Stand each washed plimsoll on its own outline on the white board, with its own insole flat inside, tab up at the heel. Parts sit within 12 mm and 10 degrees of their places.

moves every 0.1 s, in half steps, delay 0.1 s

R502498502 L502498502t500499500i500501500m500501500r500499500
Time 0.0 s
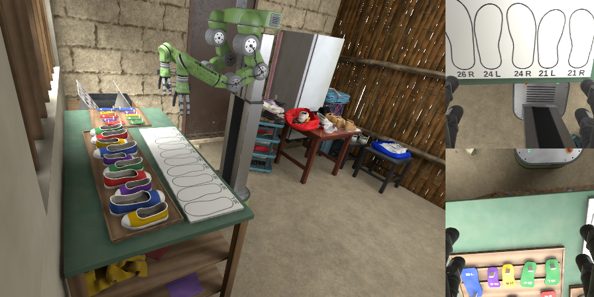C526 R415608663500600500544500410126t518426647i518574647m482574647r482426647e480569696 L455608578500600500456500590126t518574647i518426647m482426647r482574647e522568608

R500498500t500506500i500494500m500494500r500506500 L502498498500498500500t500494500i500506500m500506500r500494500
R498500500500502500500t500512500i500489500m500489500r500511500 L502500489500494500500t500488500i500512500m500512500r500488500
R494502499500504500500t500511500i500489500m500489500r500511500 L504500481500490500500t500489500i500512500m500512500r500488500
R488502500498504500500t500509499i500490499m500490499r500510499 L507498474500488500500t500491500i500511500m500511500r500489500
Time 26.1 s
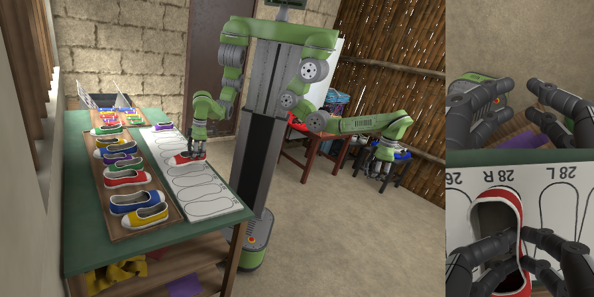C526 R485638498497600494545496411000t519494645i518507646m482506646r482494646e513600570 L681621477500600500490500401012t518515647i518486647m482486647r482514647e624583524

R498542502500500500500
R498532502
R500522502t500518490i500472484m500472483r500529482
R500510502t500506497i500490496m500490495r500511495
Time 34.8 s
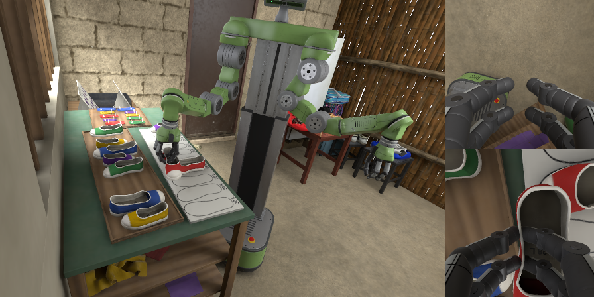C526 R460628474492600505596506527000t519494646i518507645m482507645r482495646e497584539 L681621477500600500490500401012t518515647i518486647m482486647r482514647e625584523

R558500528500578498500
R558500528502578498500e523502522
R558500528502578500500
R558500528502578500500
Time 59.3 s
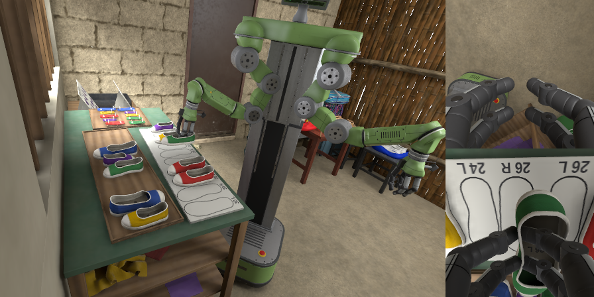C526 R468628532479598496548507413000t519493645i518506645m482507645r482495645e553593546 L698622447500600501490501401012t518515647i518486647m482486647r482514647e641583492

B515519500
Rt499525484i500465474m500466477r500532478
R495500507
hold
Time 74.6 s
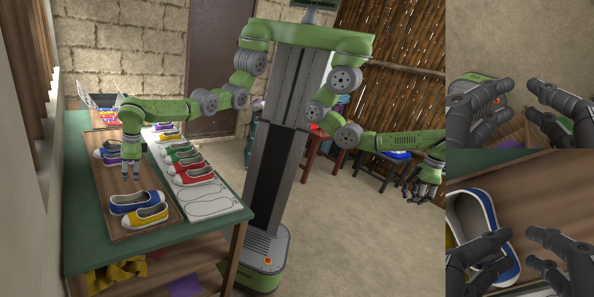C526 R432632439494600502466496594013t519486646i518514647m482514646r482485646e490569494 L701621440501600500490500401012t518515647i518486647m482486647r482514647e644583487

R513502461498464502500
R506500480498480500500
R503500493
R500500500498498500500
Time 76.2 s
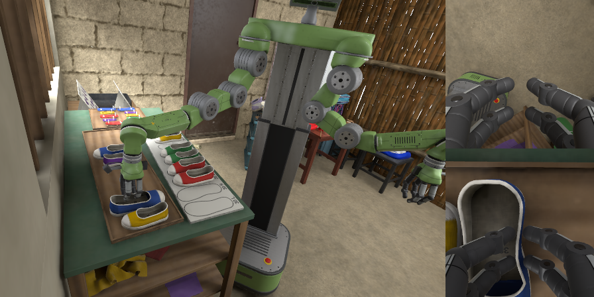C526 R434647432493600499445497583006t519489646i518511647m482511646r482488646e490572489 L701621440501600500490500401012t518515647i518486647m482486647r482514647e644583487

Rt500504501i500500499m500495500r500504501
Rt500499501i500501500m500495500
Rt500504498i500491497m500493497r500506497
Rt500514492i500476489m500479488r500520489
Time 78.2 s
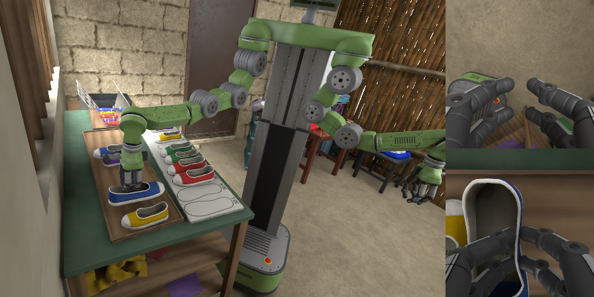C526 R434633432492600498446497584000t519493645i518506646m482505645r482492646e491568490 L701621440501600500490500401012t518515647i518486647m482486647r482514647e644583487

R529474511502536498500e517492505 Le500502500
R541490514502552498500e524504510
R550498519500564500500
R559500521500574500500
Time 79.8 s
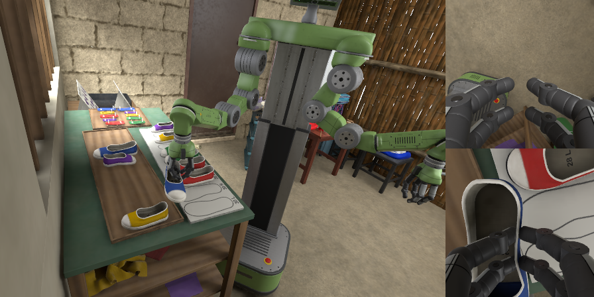C526 R478628447501600509598497517000t518493645i518506645m482505645r482493645e516584506 L701621440501600500490500401012t518515647i518486647m482486647r482514647e645583487

R559500523502576500500
R559500523500578498500
R559502523500578498500
R557500524502576498500
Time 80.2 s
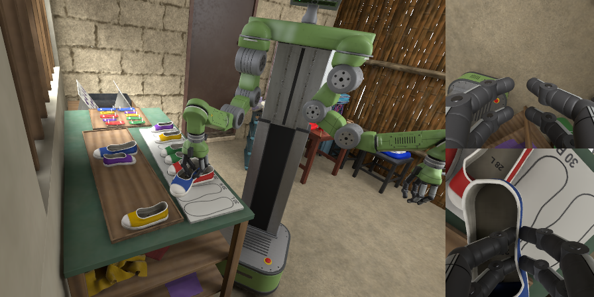C526 R491628452506600506592497460000t518493645i518506645m482505645r482493645e522588513 L701621440500600500490500401012t518515647i518486647m482486647r482514647e645583487

R553500522502570498500
R546500518500560498500
R533502512500542500500t500524485m500468478r500534477
R520502508500526500500
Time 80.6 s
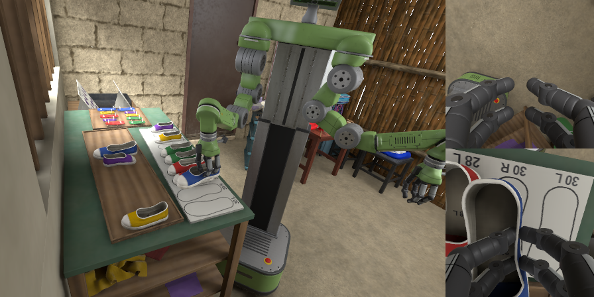C526 R503628456509600502560496420000t518493645i518506645m482505645r482493645e527590521 L701621440500600500490500401012t518515647i518486647m482486647r482514647e645583487

R507500507500512498500
hold
R498498502502500500500
hold
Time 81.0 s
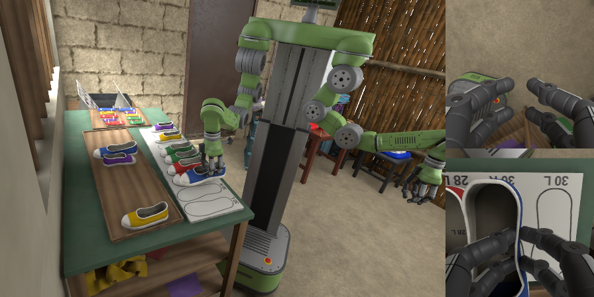C526 R505629457510599501550496414000t519493645i518506645m482505645r482493645e528591523 L701621440500600500490500401012t518515647i518486647m482486647r482514647e645583487

hold
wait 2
R498500502
hold
hold
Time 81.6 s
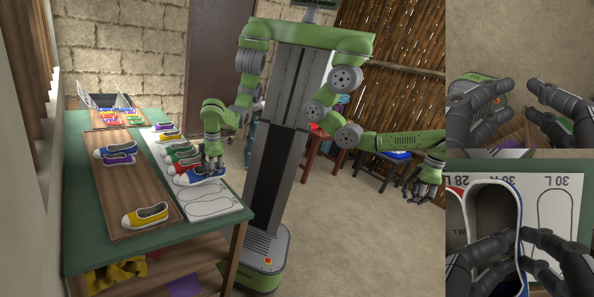C526 R505629457510599502550497414000t519493645i518506645m482505645r482493645e528590523 L701621440500600500490500401012t518515647i518486647m482486647r482514647e645583487

hold
R500514502
R500530502498502500500e503518507
R498546502e506518511
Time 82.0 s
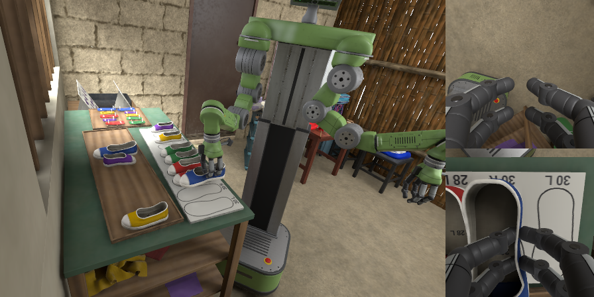C526 R505631457510599502550497414000t519493645i518506645m482505645r482493645e528591523 L701621440500600500490500401012t518515647i518486647m482486647r482514647e645583487

R498552502498500502500
R500552502
R500542502
R500530502
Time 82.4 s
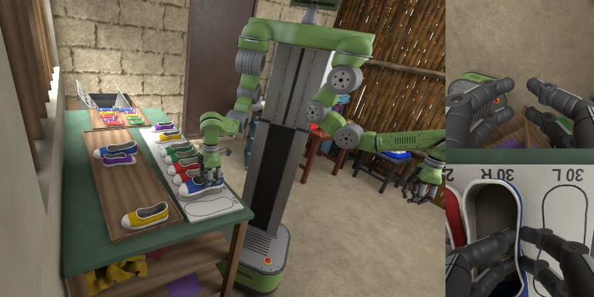C526 R505642457509600502550497413000t519493645i518506645m482505645r482493645e529597524 L701621440501600500490500401012t518515647i518486647m482486647r482514647e645583487

R500520502t500519489i500471481m500475485r500527484
R500512502t500507497i500489495m500491496r500510496
R498504502t500499500i500501500m500501500r500499500
R498500502t500499500i500501500m500501500r500499500
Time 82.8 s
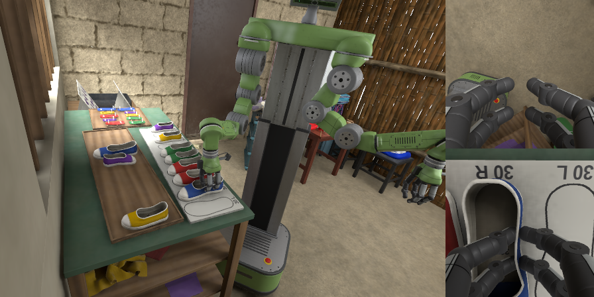C526 R505646457509600501550497413000t519492646i518508646m482506646r482491646e529599525 L701621440500600500490500401012t518515647i518486647m482486647r482514647e645583487

Rt500499500i500501500m500501500r500499500
Rt500498499i500501499m500502499r500499499
Rt500497499i500503499m500503499r500497499
hold
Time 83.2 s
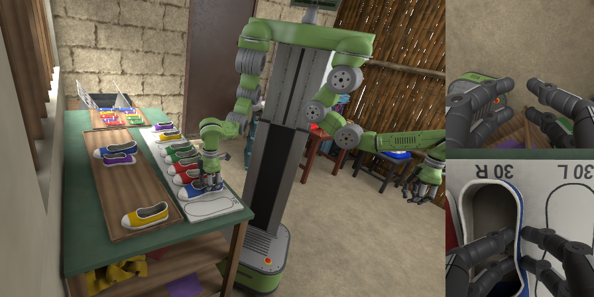C526 R505646457509600501550497413005t519489645i518510645m482508645r482489646e529599525 L701621440500600500490500401012t518515647i518486647m482486647r482514647e645583487

Rt500499500m500503500
R500494502t500499501i500502501m500504501r500499501
R500472502t500499501i500502501m500504501r500499501
R498446502498500502500i500502501m500503501
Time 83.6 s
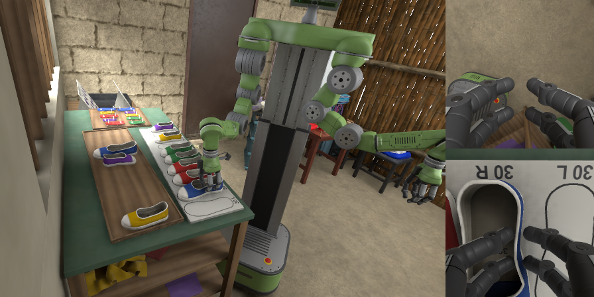C526 R505645457509600501550497413009t519487646i518512646m482511645r482487646e529599525 L701621440500600500490500401012t518515647i518486647m482486647r482514647e645583487

R491434496499500506500t500499501m500502501
R479438486500500508500
R460460471500500508500t500499500e483464463
R439486457500500508500e474474450
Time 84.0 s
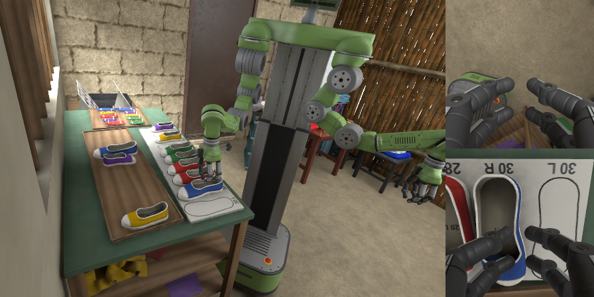C526 R501632453503600501550499413011t519486647i518513646m482514646r482486646e527592521 L701621440500600500490500401012t518515647i518486647m482486647r482514647e645583487

R424498441500498508500i500501500e463482436
R414502435502498508500
R410498432502500508500
R408498432502500508500
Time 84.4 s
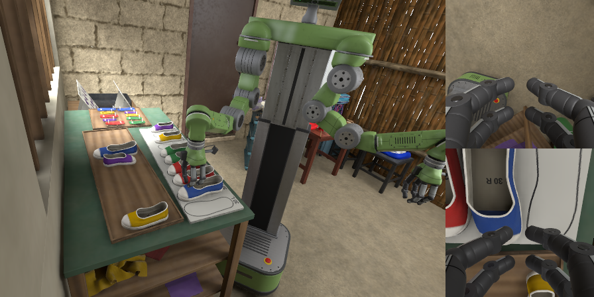C526 R483632439499600503551503414012t519486646i518514646m482514646r482486646e518587505 L701621440500600500490500401012t518515647i518486647m482486647r482514647e645583487

R408500432502498510500
R412500433502498508500
R419498438500498508500
R429498448500498508500
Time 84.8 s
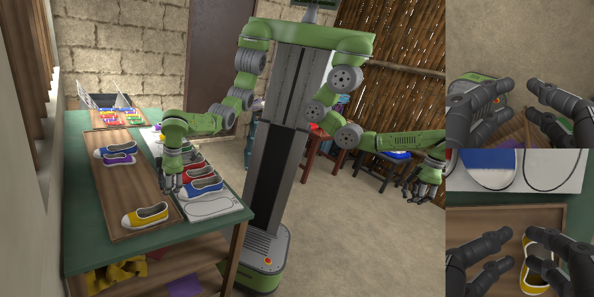C526 R464632425493600505552508415012t519486646i518514646m482514646r482486646e507579489 L701621440500600500490500401012t518515647i518486647m482486647r482514647e645583487

R450500465
R471500477
R486500490498500502500
hold
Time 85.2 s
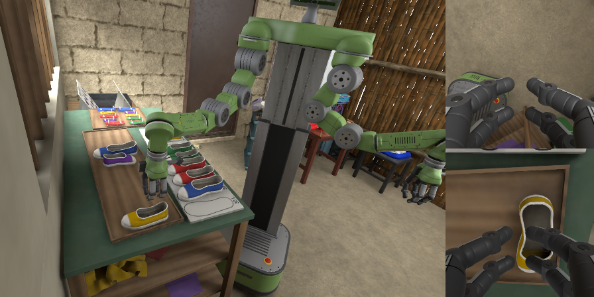C526 R457633419491599506552509415012t519486646i518514646m482514646r482486646e502574482 L701621440500600500490500401012t518515647i518486647m482486647r482514647e645583487

hold
R500498502
R500500502
R498514500
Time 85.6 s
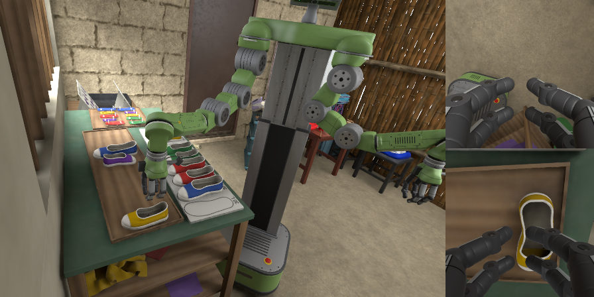C526 R457633419491599505552509415012t519486646i518514646m482514646r482486646e502575482 L701621440500600500490500401012t518515647i518486647m482486647r482514647e645583487

R496530501500498500500
R496542501500496500500
R496548501498496500500
R498546502
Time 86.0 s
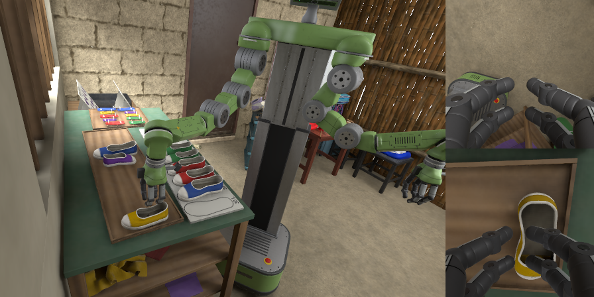C526 R456641419491599505554509416012t519486646i518514646m482514646r482486646e501577482 L701621440500600500490500401012t518515647i518486647m482486647r482514647e645583487

R500536502t500502500i500498500m500497500r500502500
R500524502t500505500i500496500m500495500r500504500
R500516502r500504500
Rt500505500i500496500m500495500r500504500
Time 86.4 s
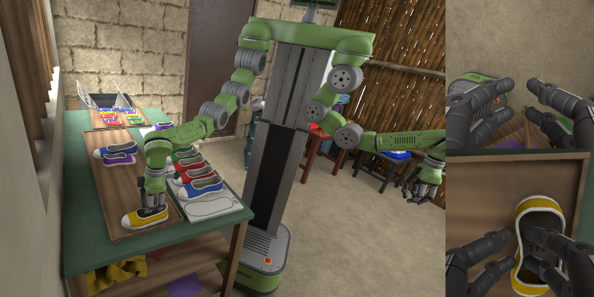C526 R456647419491599505554509416007t519489646i518512646m482511647r482489646e501578482 L701621440500600500490500401012t518515647i518486647m482486647r482514647e645583487

Rt500505500i500496500m500495500r500505500
Rt500499500i500496500m500495500
Ri500495500m500500499r500501500
Rt500510495i500486493m500485492r500514493
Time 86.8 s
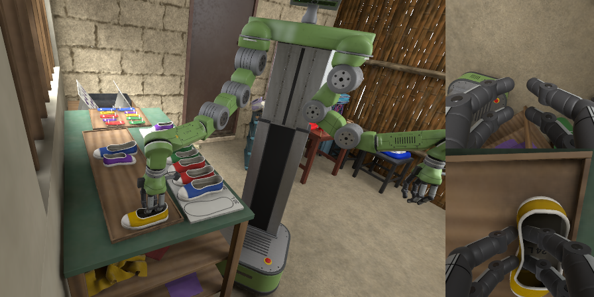C526 R456648419490599505554509416002t519490647i518508647m482508647r482491647e501578482 L701621440500600500490500401012t518515647i518486647m482486647r482514647e645583487

Rt500522489i500474484m500472483r500528483
Rt500529483i500466475m500462474r500537474
Rm500463474
Rt500526484r500535476
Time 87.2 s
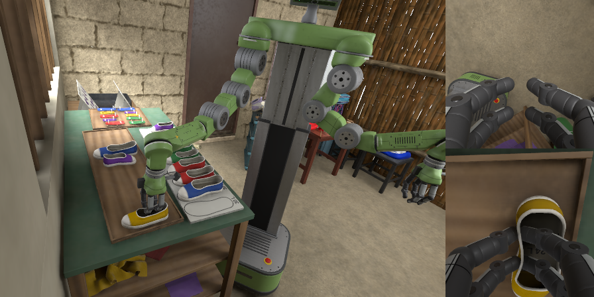C526 R456648419491599505554509416000t519493646i518506646m482506646r482494646e501578482 L701621440500600500490500401012t518515647i518486647m482486647r482514647e645583487

hold
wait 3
R501480504
R501458504
R500432502
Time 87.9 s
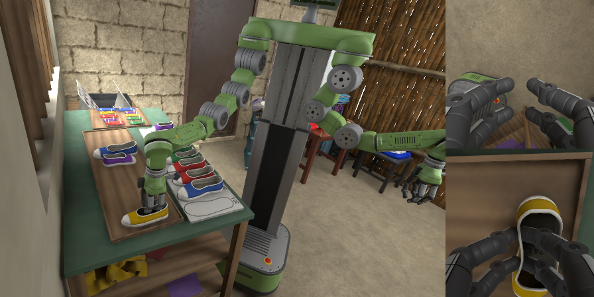C526 R456645419490599505554509416000t519494646i518506645m482506646r482494645e502578483 L701621440501600500490500401012t518515647i518486647m482486647r482514647e645583487

R499418504
R496428513
R491448528
R482472556
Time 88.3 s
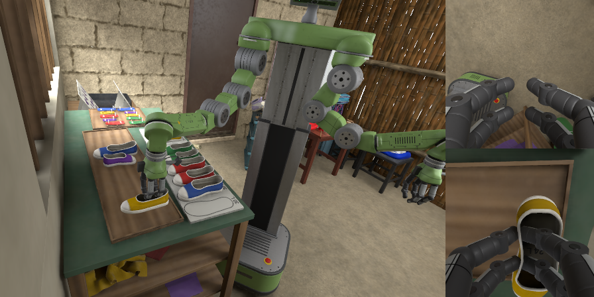C526 R455631421490599504554509416000t519494646i518506645m482506646r482494645e502575484 L701621440500600500490500401012t518515647i518486647m482486647r482514647e645583487

R475490580
R473498601
R471500615502502500500
R472500621
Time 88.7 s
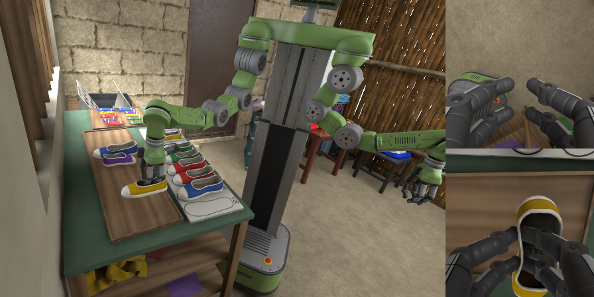C526 R451628435490599504554509416000t519494646i518506645m482506646r482494645e502580494 L701621440500600500490500401012t518515647i518486647m482486647r482514647e645583487

R475500623
R479500622
R483500621502502500500
R485500623
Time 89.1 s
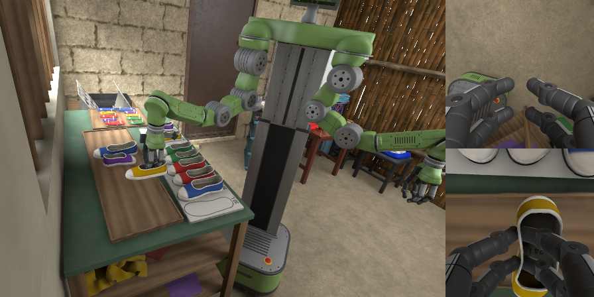C526 R446628461490599504553509416000t519494646i518506645m482506646r482494645e506585510 L701621440500600500490500401012t518515647i518486647m482486647r482514647e645583487

R489500624
R494502625
R497502625502502500500e535500554 Le500502500
R499500624
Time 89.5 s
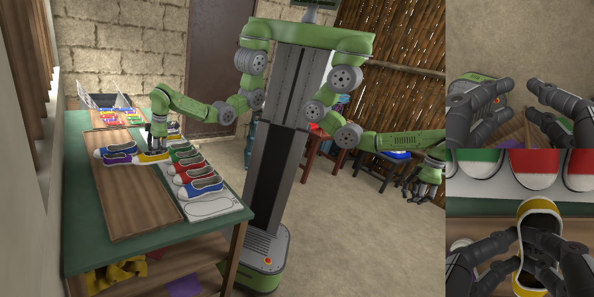C526 R443628491491599504552509415000t519494646i518506645m482506646r482494645e514588526 L701621440500600500490500401012t518515647i518486647m482486647r482514647e645583487

R503500624
R508502625
R510500624502502500500i500466476r500534477
R514500624
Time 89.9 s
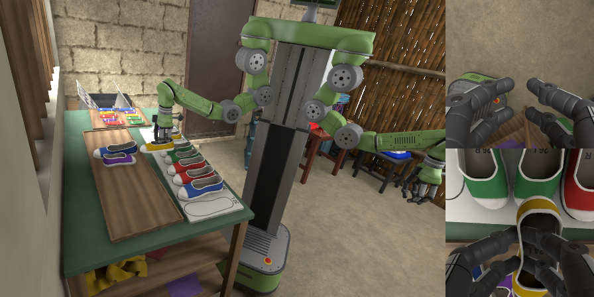C526 R444628513491599504552509415000t519494646i518506645m482506646r482494645e520588533 L701621440501600500490500401012t518515647i518486647m482486647r482514647e645583487

R516502625
R522504624
R523502620502502500500
R525502609
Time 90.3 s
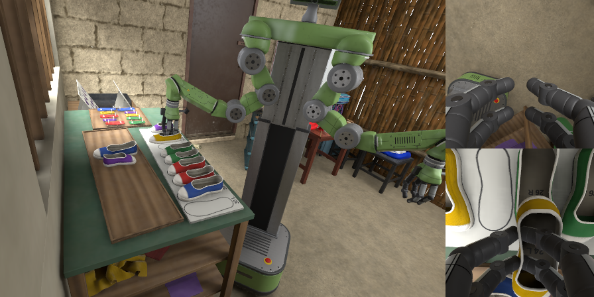C526 R449628543491599504551509414000t519494646i518506645m482506646r482494645e528588538 L701621441500600500490500401012t518515647i518486647m482486647r482514647e645583487

R524502593
R517502566
R510502543
R504502522
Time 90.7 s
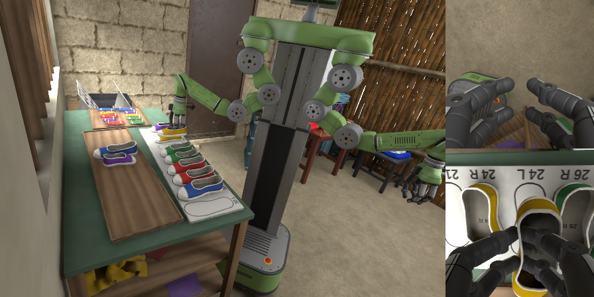C526 R453629560491599505550509414000t519494646i518506645m482506646r482494645e530588539 L701621441500600500490500401012t518515647i518486647m482486647r482514647e645583487

hold
hold
hold
hold
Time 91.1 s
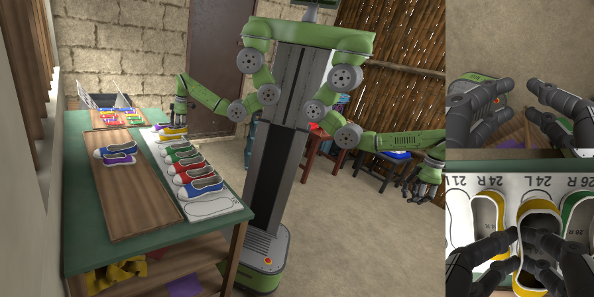C526 R453629561491599505550509414000t519494646i518506645m482506646r482494645e530588539 L701621441500600500490500401012t518515647i518486647m482486647r482514647e645583487

hold
R500502500
hold
R500500500
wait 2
R500514500e500518500
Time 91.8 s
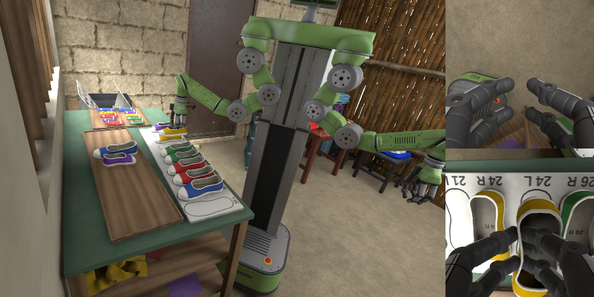C526 R453629561491599505550509414000t519494646i518506645m482506646r482494645e530588539 L701621441500600500490500401012t518515647i518486647m482486647r482514647e645583487

R500532500e502524500
R500548500t500526483r500533478
R500554500
R500556502
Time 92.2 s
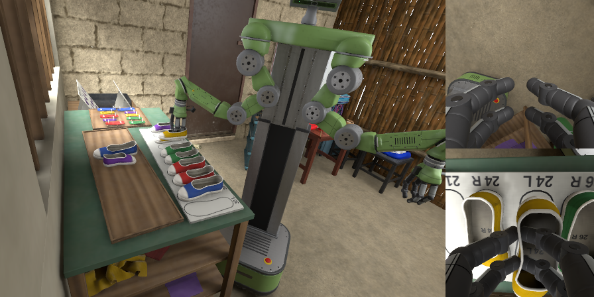C526 R453637561491599505550509414000t519494646i518506645m482506646r482494646e531593538 L701621440500600500490500401012t518515647i518486647m482486647r482514647e645584487

R500546502
R500532500
R500522500t500520488i500473483m500471482r500526484
R500512500t500507497i500490496m500489496r500510496
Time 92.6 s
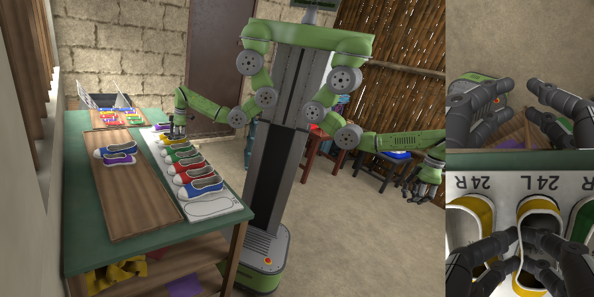C526 R453646561491599505550509414000t519494645i518506645m482506646r482494646e532596538 L701621441500600500490500401012t518515647i518486647m482486647r482514647e645584487

R500506502t500499500i500501500m500501500r500499500
Rt500499500i500501500r500499500
Rt500499499i500501499m500501499r500499499
Rt500498499i500501499m500501499r500498499
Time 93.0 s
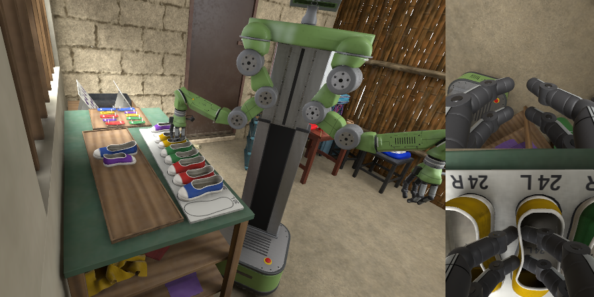C526 R453647561491599505550509414001t519491646i518509646m482509646r482492646e532596538 L701621440500600500490500401012t518515647i518486647m482486647r482514647e645584487

Rt500496500i500504500m500503500r500496500
Rm500503500r500496500
Rt500499500m500503500
R500498500t500499500i500502500m500503500
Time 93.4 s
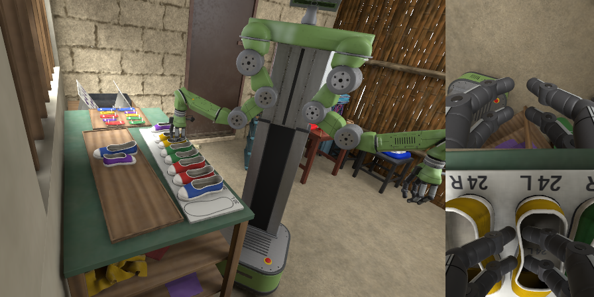C526 R453647561491599505550509414007t519488646i518511646m482511646r482489646e532596538 L701621441500600500490500401012t518515647i518486647m482486647r482514647e645584487

R500486500498500498500r500498501
R498470500497500496500t500498501i500502501
R498450502497500494500
R496438501497500493500
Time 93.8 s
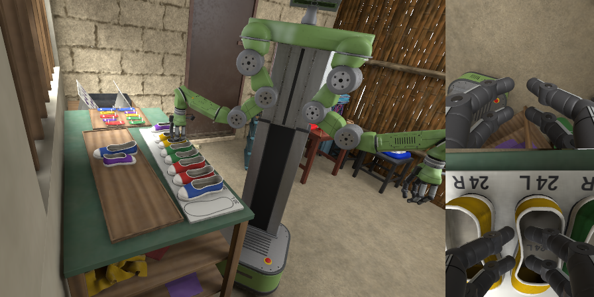C526 R453643561493600504550507414011t519487646i518514646m482514646r482487646e530594539 L701621441500600500490500401012t518515647i518486647m482486647r482514647e645584487

R487444494494500491500
R473460485494498491500
R448480471497498493500
R423494458
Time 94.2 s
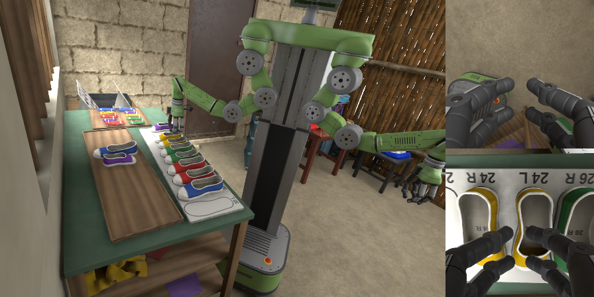C526 R449632559498600501551501414012t519486647i518514647m482514646r482486646e520588541 L701621441500600500490500401012t518515647i518486647m482486647r482514647e645584487

R402500447
R391500440498500502500
R386500436499498504500
R388500434499498506500
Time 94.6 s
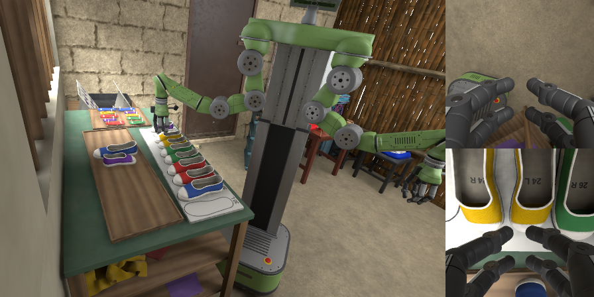C526 R431632549500600500551500414012t519486647i518514647m482514646r482486646e506587541 L701621441500600500490500401012t518515647i518486647m482486647r482514647e645584487

R388500434500500508500
R390500436500500508500
R397500442500498508500
R413500451
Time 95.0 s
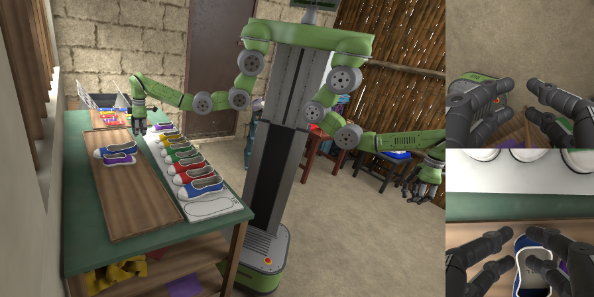C526 R407632534498600501552502415012t519486647i518514647m482514646r482486646e484582536 L701621440500600500490500401012t518515647i518486647m482486647r482514647e645584487

R438500465497500507500
R463498479
R484498493499500504500
hold
